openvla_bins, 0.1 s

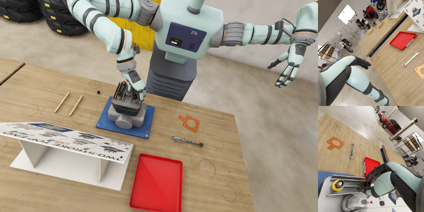R -91 -40 555, -24 54 81, 67 70 -27, 19, tips 13 24 105, 20 55 105, 5 56 105. L 435 -117 535, -20 57 80, 14 -79 60, 81, tips 13 10 103, 18 -89 104, 3 -90 105. Base. Camera 665, 20 -57 -79

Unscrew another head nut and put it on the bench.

130 128 129 127 131 134 29 128 129 128 128 127 128 128 127 128 128 128 128 128 128 128 255 128 128 128 128 128 128 128 128 128 128 128 128
